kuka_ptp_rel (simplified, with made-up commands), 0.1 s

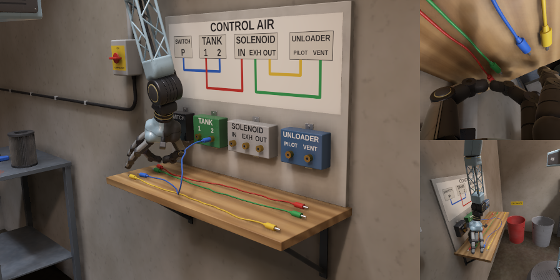R joints -2 78 -12 98 -65 -33 -53, 722 2 32, 30 32 -90, -53 84 12, 0, tips 0 -15 158, 30 105 171, 0 9 159, -30 106 171. Torso joints 862. Camera -527 -886 433, 85 48 -21, 48 -88 -3

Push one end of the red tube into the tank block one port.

PTP_REL {A1 -0.89, A2 -0.35, A3 -0.36, A4 1.63, A5 3.57, A6 -0.51, A7 -2.14}
GRIP(34.5)
SET_thumb({thumb_x 0.0, thumb_y -1.6, thumb_z -0.1})
SET_index({index_x 0.0, index_y 5.0, index_z -3.5})
SET_middle({middle_x 0.0, middle_y 1.5, middle_z -0.2})
SET_ring({ring_x 0.0, ring_y 3.6, ring_z -2.7})
